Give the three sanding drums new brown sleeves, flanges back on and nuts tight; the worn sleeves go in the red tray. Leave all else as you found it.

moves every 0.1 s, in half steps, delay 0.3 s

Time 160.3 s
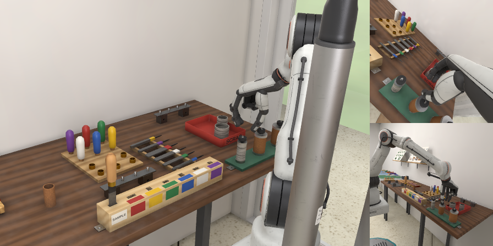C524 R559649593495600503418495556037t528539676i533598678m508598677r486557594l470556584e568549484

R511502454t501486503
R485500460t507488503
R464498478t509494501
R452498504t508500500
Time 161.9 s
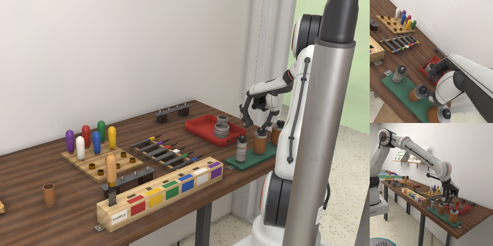C524 R567649591495600504417494556038t515539675i533598678m508598677r486557594l470556584e571549483

R452498514t505506499
R463500498t501511499
R482498477t496513498
R519496465t496505499
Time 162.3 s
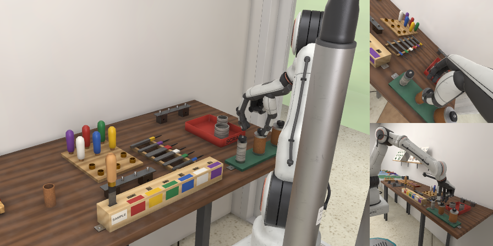C524 R562649586495600504417494556052t524525678i533598678m508598677r486557594l470556584e568546479

R550496470t497500500
R562500496
R556504523
R534504523t499499500
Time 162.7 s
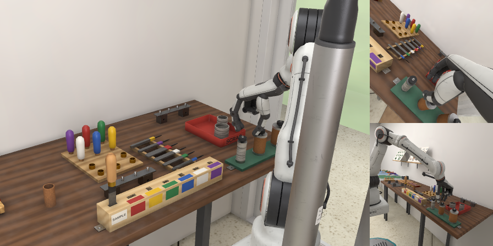C524 R559649582496600504417494556040t524537676i533598678m508598677r486557594l470556584e567545476

R511500508
hold
hold
Rt500503500i500498500m501498500
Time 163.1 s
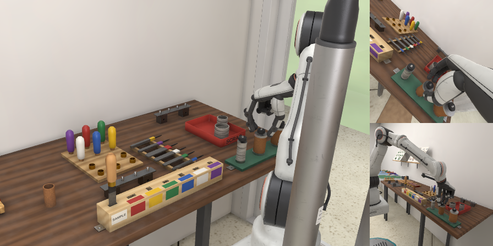C524 R570650584495600504417494556041t522535677i533598678m508598677r486557594l470556584e571547479

Rt500505500i500496500m501496500
Rt500505500i500496500
Rt500504500i500496500m500496500
Rt500504500i500496500m500496500
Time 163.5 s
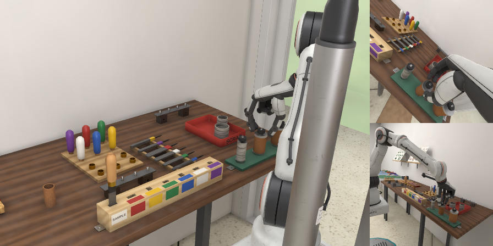C524 R570650585495600504417494556041t522535677i533597678m509597677r486557594l470556584e571547479

Rt500504500i500496500m500496500
Rt499504500i500496500m500496500
Rt499504500i500496500m500496500
Rt500504500i501500500m500496500
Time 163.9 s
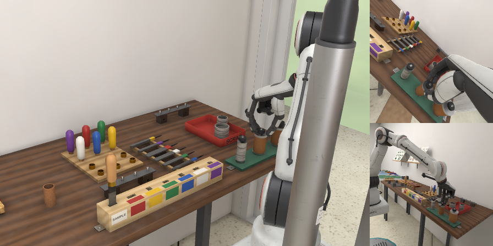C524 R570650584495600504417494556029t522541677i533592678m509592677r486557594l470556584e571547479

Rt500504500i500501500m500501500
Rt500501500i500499500m499500500
Rt501516495i498490498m499492497r500500498l500500498
Rt503530488i497483494m499484493r500500496l500500496
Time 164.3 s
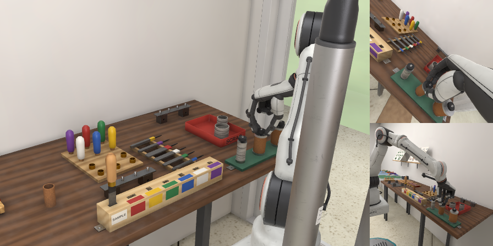C524 R570650585495600504417494556021t521546677i534589678m509588678r486557594l470556584e571547479

Rt503530488r500500496l501500496
R500498498500502500500i498484495m500485494r500500496l501501496
R498498498500512500500r500500496l501501496
R498498498500526500500r500500496
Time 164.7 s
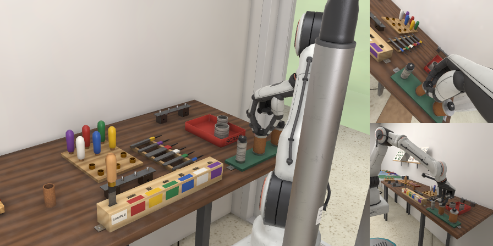C524 R570650584495600504417494556016t521549676i533587678m508586677r486557591l470556581e571547479

R498498498500538500500t503529489r499501496l500501497
R500498498500546500500t504534487i496483494m499484493r499501496l500501497
R500498498502542500500t505538484i496481493m498482492r500501496l500501497
R500498498502532498500t505542481i496479491m498480490r500501497l500501497
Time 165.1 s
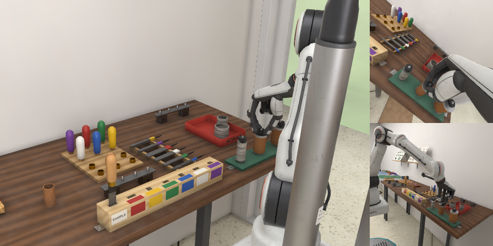C524 R570650584495600504426494566015t521549676i535586678m509586677r486557586l470557577e570546477

R500498498502518498500m499481491r500502498
Rr499502498l500501499
R500496500t505538483i495480493m500483492
Rt504532488i496484495m500486494r499502498l500501499
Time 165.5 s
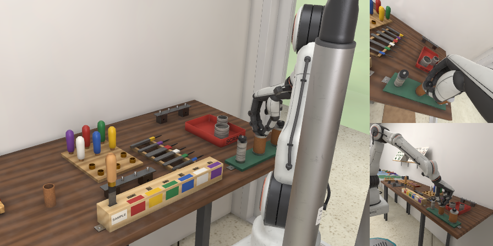C524 R570650584497600505447494584014t521550676i535585678m508585677r486558581l469559573e567542469

Rt504533487i496483494m500485493
Rt504537484i496480492m500483492
Rt505541481i495478491m499481491
hold
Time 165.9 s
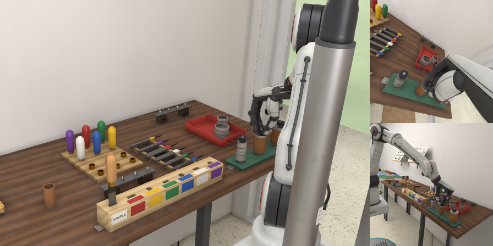C524 R570650584497600505448494585014t522550676i535586678m508585677r485561579l469560572e566542468

Rt503530489i496485495m499487494
Rt501510497i499495498m501496498
R500498500500498500500t500499500i501500500m501501500
R500496500t500499500i501501500m501501500
R498496500500498500500t500499500i500501500m500502500
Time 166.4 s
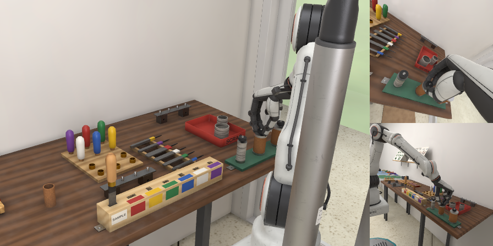C524 R570650584497600505447494585014t522550676i534586678m508585677r485561579l468560572e566542468

R496496501500486500500t500499500i500502500m500502500
R492498503500472500500t500494500i499505500m500506500r500499502l500499502
R491500506500464500500t499488499i499511500m500512500l501496504
R491498506500462500500t499488499i499508500m500509500r500497509l501498505
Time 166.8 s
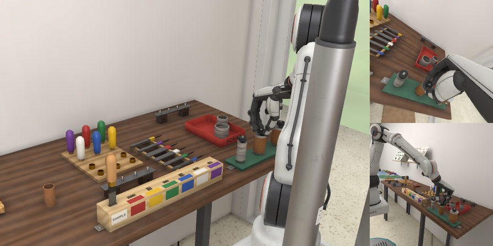C524 R570650584497600505446494584020t522546676i536588678m509587677r485561579l468560572e566542468

R491500506498464502500r500498506l501498508
R488500504498466502500t500499501r501496506
R477500496500478500500r501498505l500500504
R464498490t500503501r500500503l501500502
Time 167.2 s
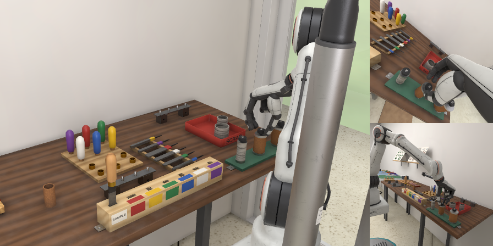C524 R568649586497600505427494569041t521535676i534598678m509598677r486559583l469557575e569545475

R453498500t501506500r500500502l501500502
R454498514t501509499r500501502
R463498498t501515498r500501502l500499502
R476500478t501523497r500501502
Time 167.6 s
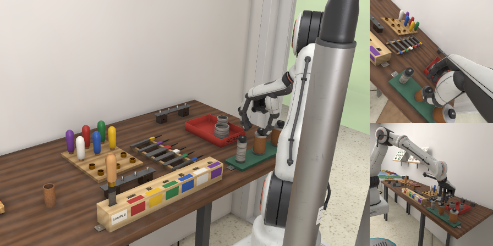C524 R564649585496600504417494556049t520528677i534598678m509598677r486556591l469556582e569546479

R509498466t504528497
R542498473500500502500t500514497l501500500
R534498498t499498500
R505500528t499493501
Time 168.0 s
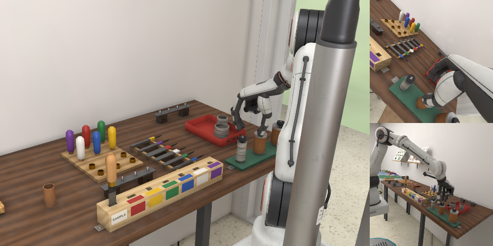C524 R558650584496600503417495556047t522530677i534598678m509598677r486557593l469555584e567545477

R475500534t499493502
R463500524t498497501
R469500499t495501500
R488500474
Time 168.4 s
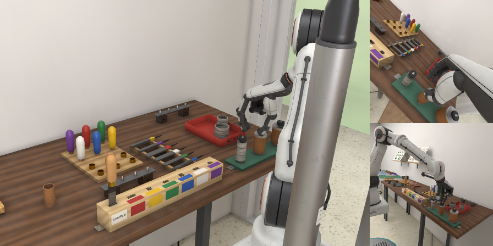C524 R563649584495600503417494556039t523537676i534598678m509598677r486557594l470555584e569546478

R520500462t498501500
R550500470t500501500
R562500498
R556502523t501500500
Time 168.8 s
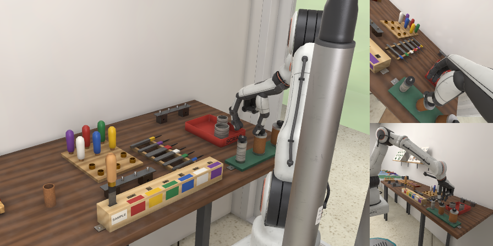C524 R557649584495600503417495556043t521534677i534598678m509598677r486557594l470555584e567545477

R534502523
R511500508
hold
hold
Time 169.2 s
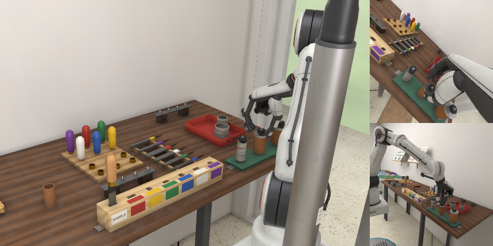C524 R569650583495600504417493556042t520535677i534598678m509598677r486557594l470555584e571546478

Rt500504500i499497500m500498501
Rt500506500i499495500m500496501
Rt500506500i500495500m500495500
Rt500505500i500495500m500494500
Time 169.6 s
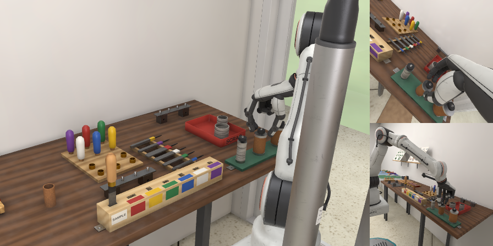C524 R570650584495600503417494556042t521535677i534598678m509598677r486557594l470555584e571547479

Rt500505500i500495500m500494500
Rt500505500i500495500m500495500
Rt500505500i500495500m500494500
Rt500505500i500499500m500494500
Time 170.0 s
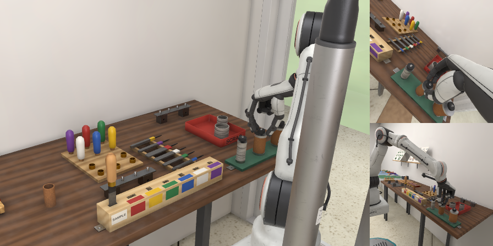C524 R570650584495600503417494556030t521542677i534592678m509593678r486557594l470555584e571547479

Rt500501499i500498499m500499499
Rt502516495i499491497m500492496r499500498l500500498
Rt503532487i497483494m499484492r499500496l500500496
Rt505543481i496478492m499478490r500500496l501500496
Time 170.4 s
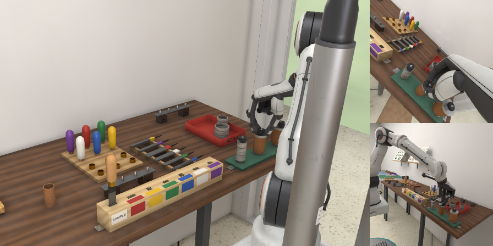C524 R570650585495600503417494556020t521547677i534588678m509587679r486557594l470555584e571547479

R500498498500502500500m499479490r500500496l501501496
R500496498500512500500r500501496l501501496
R500496498500526500500i496479492r500501496
R500496498500538500500r500501496l500501497
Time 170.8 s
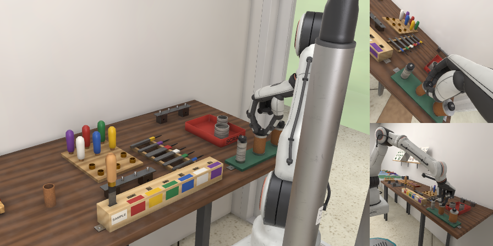C524 R570650584495600503417494556015t521550676i534586678m509586678r486557589l470556580e571547479

R500496498502546500500
R500496498502542498500r500501496l500501497
R500496500502532498500
R500496500502518500500t508541481r499501497l500501498
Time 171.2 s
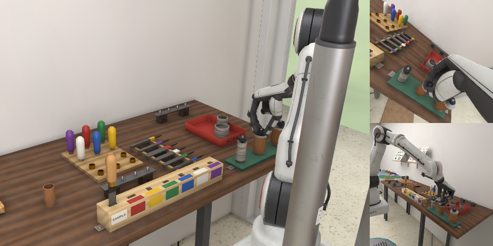C524 R570650584495600504432494573015t520550676i534585677m509586678r486558584l470557576e569545475

R502496500
Rr499502499l500501499
hold
hold
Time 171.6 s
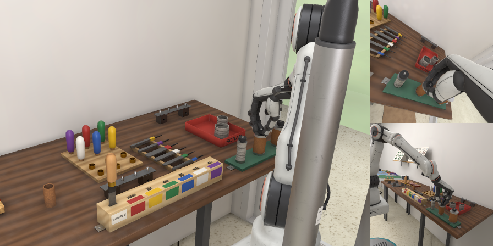C524 R570650584496600505447494585015t519550676i535585677m509586678r486559581l469558573e566542468

Rt504522493i498489497m499489496
Rt499500500i500499500m500499500r500499500
Rt500499500i500501500m500501500
R500496500500498498500t500499499i499502499m500501499
R498496502500484498500t500499499i499502499m500502499
R495496505500470500500t500498500i499502500m500502500
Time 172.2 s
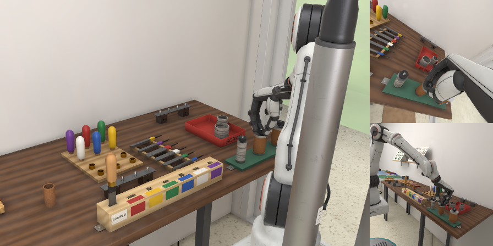C524 R570650584496600505447494585018t519548676i535586678m509587679r486559580l469559573e566542468

R491498506500464500500t501491500i500509500m500508500r500500504l501498504
R489498506500462500500t502488500i500510500m500509500r500499505l500499505
R489500506498462502500t502489500i500507500l501496505
R488500504498464502500t501495500r500499508l501498506
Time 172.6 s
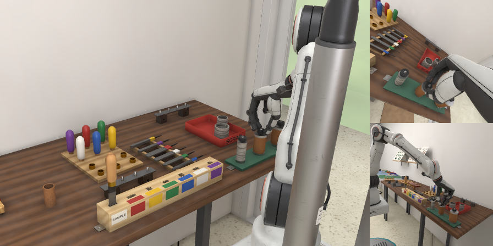C524 R569649585497600505436494576025t520543676i534589678m509590678r486559580l469559573e567543471

R477500496500478502500t500500501l501499506
R464498490500492500500t500503500r500500506
R456498501t500505500r500500503l501500503
R454498514t501509499
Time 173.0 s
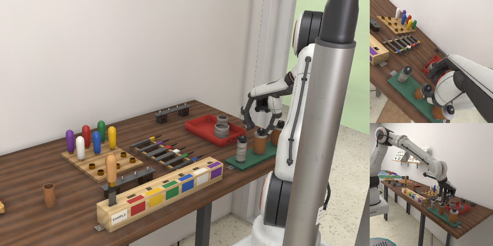C524 R567649586496600504418494557046t521531676i534598677m509598678r486557589l469555581e570547479

R463498498t500514499i499500501
R478498475t500523498
R509496466501500504500t503528497
R542498473t500512498
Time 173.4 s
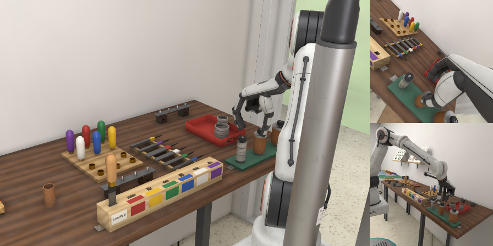C524 R560649586497600503417495556061t521516678i534598678m509598678r486557593l470555585e568546479

R535500500t500497500
R505500528t500493501
R477500534t500494501
R463500524t499497500
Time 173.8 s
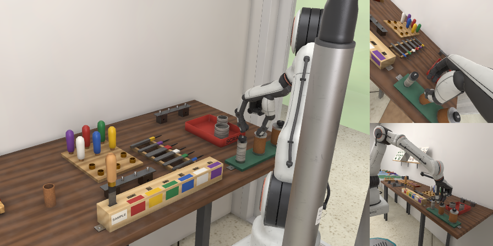C524 R563649581495600504417494556034t522543675i533598678m509598678r486557594l470555585e568544475

R467500499t496502500
R486500476t495505499
R520498464t497503500
R552498469t500501500
